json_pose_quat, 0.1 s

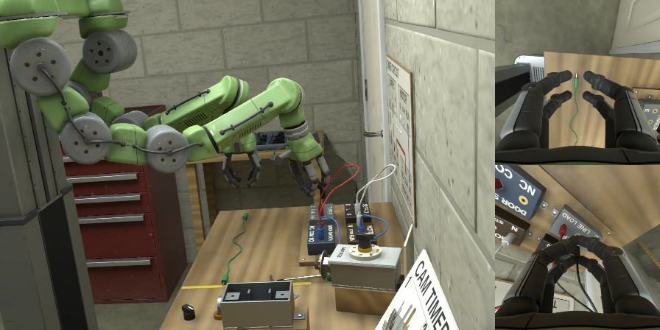R 601 85 108, 21 18 -96, -64 77 0, 0, tips 18 -5 147, 18 5 147, -18 6 147, -18 -9 147. L 402 207 104, -1 17 -99, 100 4 0, 16, tips 18 16 147, 18 -16 147, -18 -17 147, -18 17 146. Base. Camera 649 -1298 544, -15 96 -25, 99 12 -10
{"right": {"position": [0.601, 0.085, 0.108], "rotation": [0.129, -0.339, 0.931, 0.047], "gripper": 0.000, "thumb": [0.018, -0.005, 0.147], "index": [0.018, 0.005, 0.147], "middle": [-0.018, 0.006, 0.147], "ring": [-0.018, -0.009, 0.147]}, "left": {"position": [0.402, 0.207, 0.104], "rotation": [0.061, -0.689, -0.720, -0.059], "gripper": 0.016, "thumb": [0.018, 0.016, 0.147], "index": [0.018, -0.016, 0.147], "middle": [-0.018, -0.017, 0.147], "ring": [-0.018, 0.017, 0.146]}, "base": [0.000, 0.000, 0.000]}

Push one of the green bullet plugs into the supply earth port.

{"right": {"position": [0.596, 0.081, 0.094], "rotation": [0.145, -0.338, 0.928, 0.056], "gripper": 0.001, "thumb": [0.018, 0.009, 0.140], "index": [0.018, -0.017, 0.135], "middle": [-0.018, -0.014, 0.136], "ring": [-0.018, 0.013, 0.136]}, "left": {"position": [0.401, 0.207, 0.104], "middle": [-0.018, -0.016, 0.147], "ring": [-0.018, 0.017, 0.147]}}
